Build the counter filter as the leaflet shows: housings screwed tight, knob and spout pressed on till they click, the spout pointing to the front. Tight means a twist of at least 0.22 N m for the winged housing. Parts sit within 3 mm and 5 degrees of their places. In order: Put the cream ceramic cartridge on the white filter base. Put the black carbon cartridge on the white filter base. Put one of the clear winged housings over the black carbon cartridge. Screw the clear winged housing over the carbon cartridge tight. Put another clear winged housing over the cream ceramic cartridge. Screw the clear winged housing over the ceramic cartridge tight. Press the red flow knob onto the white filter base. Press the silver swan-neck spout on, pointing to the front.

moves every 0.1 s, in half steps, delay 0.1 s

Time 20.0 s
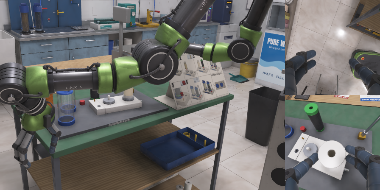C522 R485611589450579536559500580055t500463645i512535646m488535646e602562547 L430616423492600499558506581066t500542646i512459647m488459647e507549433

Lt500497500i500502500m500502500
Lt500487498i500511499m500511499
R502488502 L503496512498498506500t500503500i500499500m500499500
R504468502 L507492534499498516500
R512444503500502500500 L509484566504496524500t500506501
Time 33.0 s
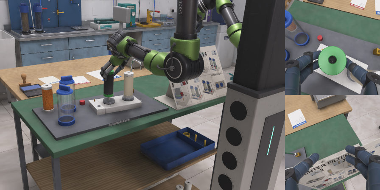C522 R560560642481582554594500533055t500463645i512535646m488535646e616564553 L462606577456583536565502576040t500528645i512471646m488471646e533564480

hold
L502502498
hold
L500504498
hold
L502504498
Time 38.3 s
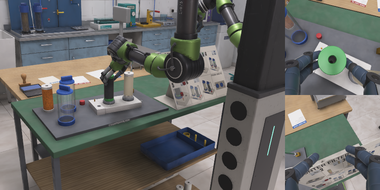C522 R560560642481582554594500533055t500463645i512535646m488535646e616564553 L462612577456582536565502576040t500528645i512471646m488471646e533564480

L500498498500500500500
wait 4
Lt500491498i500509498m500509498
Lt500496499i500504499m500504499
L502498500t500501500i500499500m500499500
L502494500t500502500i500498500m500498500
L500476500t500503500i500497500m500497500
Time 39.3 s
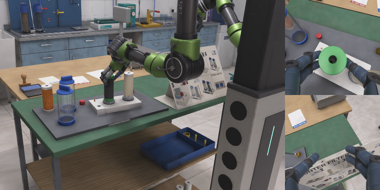C522 R560560642481582554594500533055t500463645i512535646m488535646e616564553 L462612577456582536565502576044t500530645i512470646m488469646e533564480

L496456498t500504500i500496500m500496500
L477438492500496500500t500511500i500490500m500490500
L455434485500492500500t500516500i500485500m500485500
L424442476500486500500m500488500
L402454471500482500500m500493500
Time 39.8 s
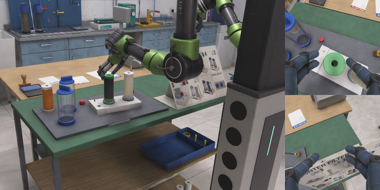C522 R560560642481582554594500533055t500463645i512535646m488535646e616564553 L457602576455582535563502577069t500543645i512458647m488458646e531564482

L387462466500480498500
L383466465500478498500
L381468465500478500500
L383468465502478500500
L387470466500480500500
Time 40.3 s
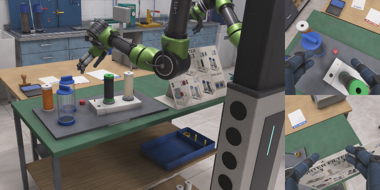C522 R560560642481582554594500533055t500463645i512535646m488535646e616564553 L434594570452583529552501586077t500548645i512454646m488454646e520564491

L397476468500480500500
L424498476500486500500
L453520485500490500500
L479524492
L494514496
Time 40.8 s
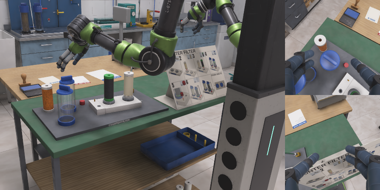C522 R560560642481582554594500533055t500463645i512535646m488535646e616564553 L416594564449583523542500591078t500548645i512453646m488454646e511563494

hold
hold
hold
L502524500
L502548500
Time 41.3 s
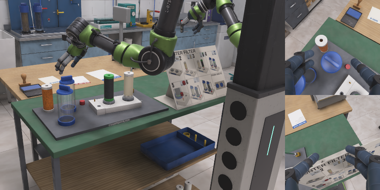C522 R560560642481582554594500533055t500463645i512535646m488535646e616564553 L416595564449583523541500591078t500548645i512453646m488454646e512563494

L502572500
L502578500
L502574498
L504564498
L504540498
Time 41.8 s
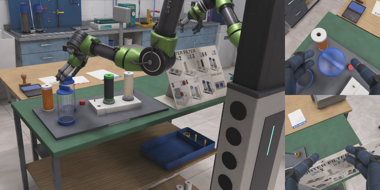C522 R560560642481582554594500533055t500463645i512535646m488535646e616564553 L415611564449583523541500591078t500548645i512453646m488454646e513563494

L502520498
hold
hold
hold
Lt500495500i500505500m500505500
Lt500494500
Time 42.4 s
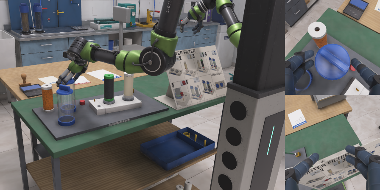C522 R560560642481582554594500533055t500463645i512535646m488535646e616564553 L415613564449583523541500591077t500548645i512454646m488454646e513563494

Li500505500m500506500
Lt500495500i500505500m500505500
Lt500495500i500505500m500505500
Lt500495500i500505500m500505500
Lt500499500i500500501m500501500
Lt500496500i500503500m500503500
Lt500491499i500506499m500507499
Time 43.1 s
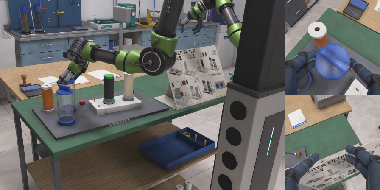C522 R560560642481582554594500533055t500463645i512535646m488535646e616564553 L415614564449583523541500591061t500539645i512461646m488461646e513563494

Lt500488498i500509498m500509499
Li500508499m500509499
Lt500488498i500509499m500510499
L502494500
L504476500t500489499
L508454499500502500500
L520424502500506500500
L537402507500508500500
L551386512500512500500
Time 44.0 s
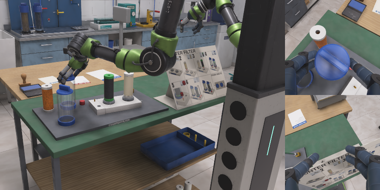C522 R560560642481582554594500533055t500463645i512535646m488535646e616564553 L418603565450583524544500590061t500539645i512462646m488461646e514563493

L561380513500514500500
L567378515500516500500
L573380517500516500500
L584390522500518500500
L596402525502518500500
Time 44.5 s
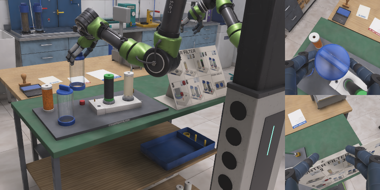C522 R560560642481582554594500533055t500463645i512535646m488535646e616564553 L430581568452583529552500585061t500539645i512462646m488461646e517564493

L610418528500518498500
L619432529500516498500
L621446529500516498500
L614464528500514500500
L586492520502512500500
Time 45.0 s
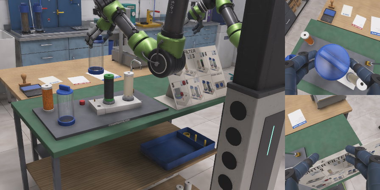C522 R560560642481582554594500533055t500463645i512535646m488535646e616564553 L453566574456583534562500579061t500539645i512462646m488461646e522564491

L553518512
L524524504
hold
hold
hold
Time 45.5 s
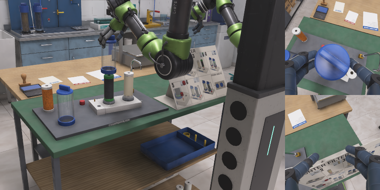C522 R560560642481582554594500533055t500463645i512535646m488535646e616564553 L462568577457583537565500576061t500539645i512462646m488461646e526564488

hold
L502510500498500500500
L502522500496500500500
L502538500
L502550498
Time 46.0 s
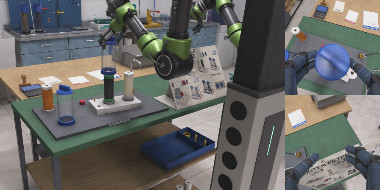C522 R560560642481582554594500533055t500463645i512535646m488535646e616564553 L462571577457583536565501576061t500539645i512462646m488461646e526564487

L502564498
L502576498
L502582498
L502584496
L502582496
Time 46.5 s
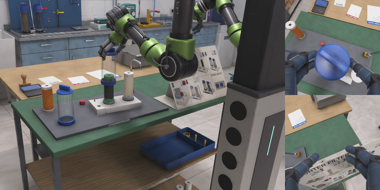C522 R560560642481582554594500533055t500463645i512535646m488535646e616564553 L462585577457583535565501576061t500539645i512462646m488461646e530564483

L502578498
L502570498
L502558498
L502544498
L502532498
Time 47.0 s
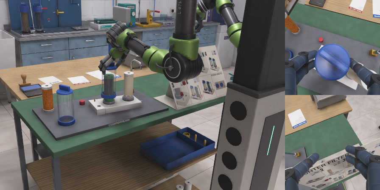C522 R560560642481582554594500533055t500463645i512535646m488535646e616564553 L462601577457583535565501576061t500539645i512462646m488461646e532564480

L502518498
hold
L502502498
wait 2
L502500498t500494500i500505500m500505500
Lt500501500i500501500m500501500
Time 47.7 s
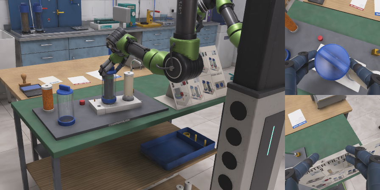C522 R560560642481582554594500533055t500463645i512535646m488535646e616564553 L462604577457583535565501576063t500540645i512461647m488460646e532564480

L502498498t500502500i500499500m500499500
L500496500498500498500t500503500i500497500m500497500
L494482504493500492500t500503500i500496500m500496500
L486468507487500485500t500507500i500493500m500493500
L478458506482500477500m500495500
L472458500478500474500
L469468486476500472500i500499500
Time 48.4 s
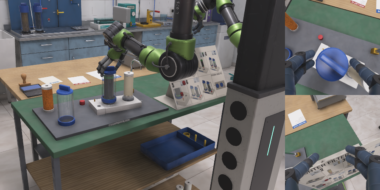C522 R560560642481582554594500533055t500463645i512535646m488535646e616564553 L460599578465589529565501576077t500547645i512454647m488453646e525564488

L472480472478500472500
L493490464484496479500
L517494459491492489500
L529496456496490496500
L526498450498488500500
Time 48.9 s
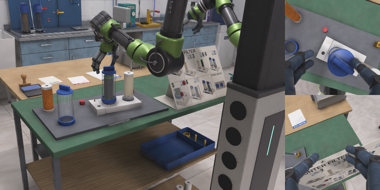C522 R560560642481582554594500533055t500463645i512535646m488535646e616564553 L458596572479596517563500577078t500548645i512453647m488453646e521564491

L512500449500488500500
L496502450500488500500
L479500457500488500500t500497500
L466500468500488500500t500496501
L459500487500488500500t500495501
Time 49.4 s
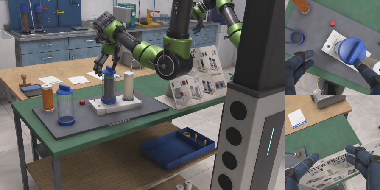C522 R560560642481582554594500533055t500463645i512535646m488535646e616564553 L458596563478596515556500583081t500551645i512453647m488453646e525564487

L456500503500488502500t500494501
L461500521500488502500
L470500534500486502500t500495500
L489500545500486500500t500499500
L510500547500488500500
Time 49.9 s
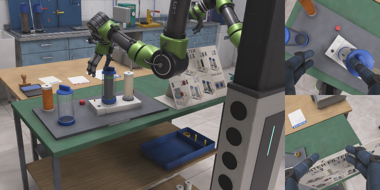C522 R560560641481582554594500533055t500463645i512535646m488535646e616564553 L451597565476596513549500587073t500543646i512453647m488453646e521564491

L529500542500488502500t500504500
L544500531500488502500t500506500
L555500514500488500500t500507499
L558500496500488500500t500508499
L553500478500488500500
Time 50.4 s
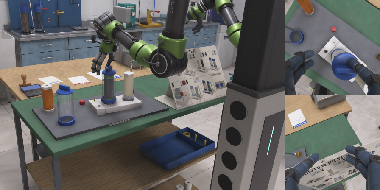C522 R560560642481582554594500533055t500463645i512535646m488535646e616564553 L457597572475596511541500591076t500546646i512453647m488453646e524564489

L543500465500488500500t500505500
L527500454500490500500t500502500
L510500449500490500500
L490500453500490500500t500498500
L475500462500488500500t500496500
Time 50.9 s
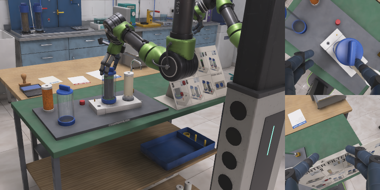C522 R560560642481582554594500533055t500463645i512535646m488535646e616564553 L463597564474596509533500594084t500554645i512453647m488453646e531564483

L464500477500488500500t500494501
L457500491500488500500t500492501
L459500509500488502500t500492501
L460500527500486502500t500493501
L477500540500486502500
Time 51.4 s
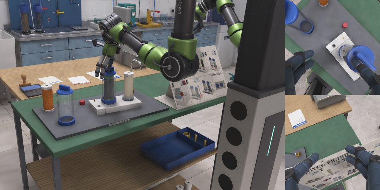C522 R560560642481582554594500533055t500463645i512535646m488535646e616564553 L456597561474596507526500597076t500546646i512453647m488453646e528564485

L494500549500486502500
L516500547500486500500t500503500
L533500542500488500500t500506499
L548500528500488500500t500507499
L555500512500488502500t500507499
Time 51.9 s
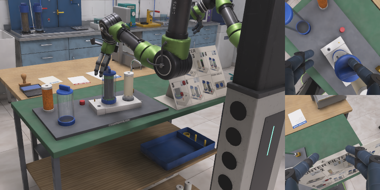C522 R560560642481582554594500533055t500463645i512535646m488535646e616564553 L456598570473596504516501599073t500543646i512453647m488453646e525564488

L556498494500488502500t500507499
L550498476502490500500t500505500
L539498463502490500500
L525500454500490500500
L504502452500488500500t500498500
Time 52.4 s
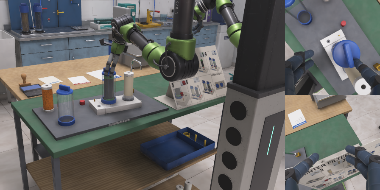C522 R560560642481582554594500533055t500463645i512535646m488535646e616564553 L466598566472596502507500600084t500554645i512453647m488453646e531564481

L487502457500488500500t500496500
L471500466500488500500t500494500
L460500481500488500500t500492501
L456500497500488500500t500491501
L455500515500486500500t500493501
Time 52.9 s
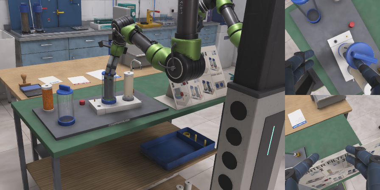C522 R561560642481582554594500533055t500463645i512535646m488535646e616564553 L463598560473596500500500600079t500549645i512453647m488453646e533564480

L466500533500486502500
L479500544500486502500
L500500548500488502500t500503500
L518500549500488500500t500506500
L537500539500488500500t500507499
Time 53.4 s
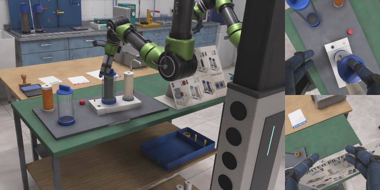C522 R560560641481582554594500533055t500463645i512535646m488535646e616564553 L458598567473596497490500600071t500541646i512453647m488453646e527564486

L546498529500488500500t500508499
L539498515t500507499
L525498506t500505500
hold
hold
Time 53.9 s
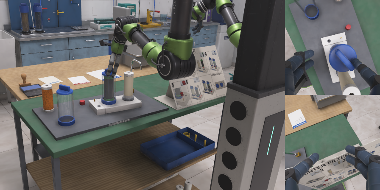C522 R560560642481582554594500533055t500463645i512535646m488535646e616564553 L464599571473596495484500599081t500551645i512453647m488453646e527564486

Lt500499500
hold
L501498508t500498500
L496498522t500498500
L492506531t500498500
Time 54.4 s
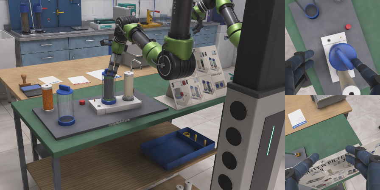C522 R560560642481582554594500533055t500463645i512535646m488535646e616564553 L464599572473596495484500599080t500550645i512453647m488453646e527564487

L490522531
L490534523
L491540511
L494532502t500499500
L498518498
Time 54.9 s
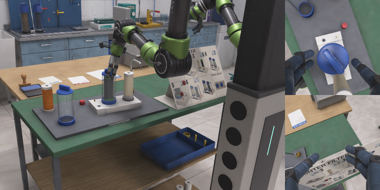C522 R560560642481582554594500533055t500463645i512535646m488535646e616564553 L462605578473596495484501599079t500549645i512453647m488453646e525564490

hold
hold
hold
Lt500495500i500504500m500505500
Lt500494500i500505500
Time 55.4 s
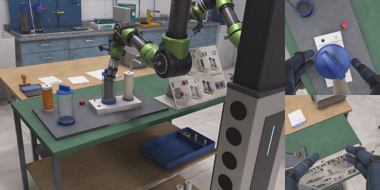C522 R560560642481582554594500533055t500463645i512535646m488535646e616564553 L462606578473596495484500599074t500546645i512455647m488455646e525564490

Li500505500m500505500
Lt500495500i500505500m500505500
Lt500495500i500505500m500505500
Lt500495500i500505500m500505500
Lt500500501i500505500m500505500
Lt500497500i500502500m500502500
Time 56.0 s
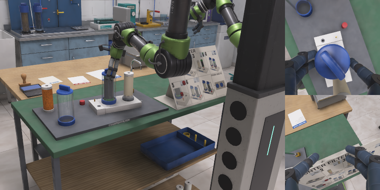C522 R560560642481582554594500533055t500463645i512535646m488535646e616564553 L462606577473596495484500599062t500541645i512461646m488462646e525564490

Lt500492499i500505499m500505499
Lt500486498i500508499m500508499
L500500498500502502500t500486498i500509499m500509499
L502498498500516502500t500486498i500510499m500510499
L502498496500530500500
L502498496500544500500
L500498496502548500500
L500498496502550500500
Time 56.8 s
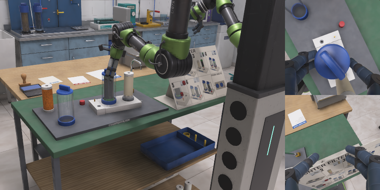C522 R560560642481582554594500533055t500463645i512535646m488535646e616564553 L462606577472596500501501600061t500540645i512461646m488462646e525564489

L500498496502550500500
L500498496500552500500
L500498496500550500500
L500498496500546500500
L500498496500540500500
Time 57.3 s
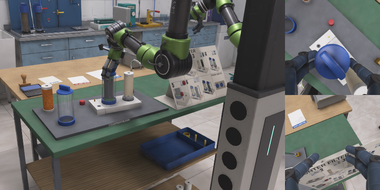C522 R560560642481582554594500533055t500463645i512535646m488535646e616564553 L462606577474596510536500593061t500540645i512461646m488462646e524564489

L500498496500530500500
L500498498500520500500
L500498498500514500500
L500498498502510500500
L500498498502510500500
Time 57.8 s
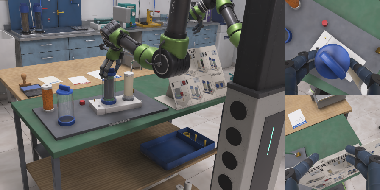C522 R560560642481582554594500533055t500463645i512535646m488535646e616564553 L462606577476596514551500586061t500540645i512461646m488463646e523564490

L500498498500510500500
L498498500500510500500
L498498500
L500498498500498500500
L502500498500498500500
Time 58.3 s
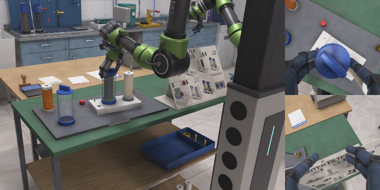C522 R560560642481582554594500533055t500463645i512535646m488535646e616564553 L462606577477596515554500584060t500540645i512461646m488463646e523564490

hold
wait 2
L500498498t500491499i500507500m500506500
L500496498t500497500i500502500m500502500
Lt500501500i500499500m500499500
L500492498t500502500i500498500m500498500
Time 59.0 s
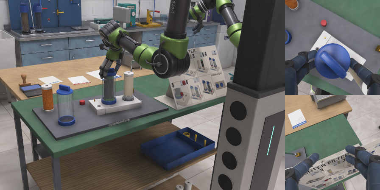C522 R560560642481582554594500533055t500463645i512535646m488535646e616564553 L462606577477596514553500585063t500541645i512460647m488462646e523564490

L502474498502500502500t500503500i500497500m500497500
L500450496502498504500t500504500i500496500m500495500
L493424486502496506500t500507500i500494500m500492500
L480406473503492508500t500505500m500494500
L458414451505488512500m500496500
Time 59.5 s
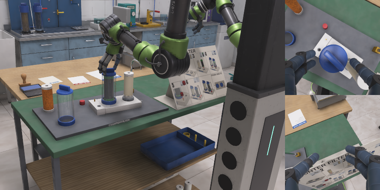C522 R560560642481582554594500533055t500463645i512535646m488535646e616564553 L460595575474595516551500586076t500548645i512455647m488455646e523564490

L436434429505486514500
L419462410507486516500
L410482402507486516500
L408494399507486516500
L410500398505484516500
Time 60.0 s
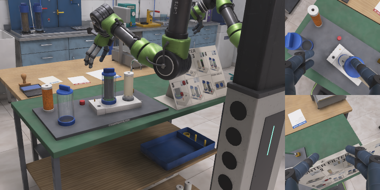C522 R560560642481582554594500533055t500463645i512535646m488535646e616564553 L444586558463591517543500590078t500548645i512454647m488453646e525564487

L408500399505484518500
L410502398505484518500
L415510404505486516500
L423520411505486514500
L445538438503488512500
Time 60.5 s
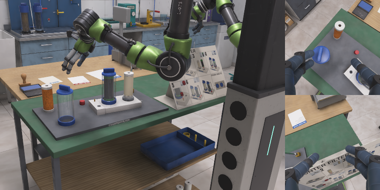C522 R560560642481582554594500533055t500463645i512535646m488535646e616564553 L425588538451586517533500594078t500548645i512454647m488453646e525564486

L469548462503492510500
L491540485
L500522494
hold
hold
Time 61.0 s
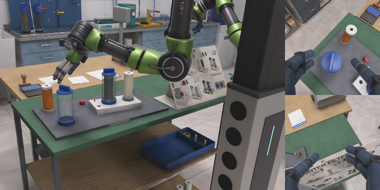C522 R560560642481582554594500533055t500463645i512535646m488535646e616564553 L421594534447583516530500595078t500548645i512454647m488453646e527564486

hold
L502516500500498500500
L502534500500496500500
L502552500
L502560500
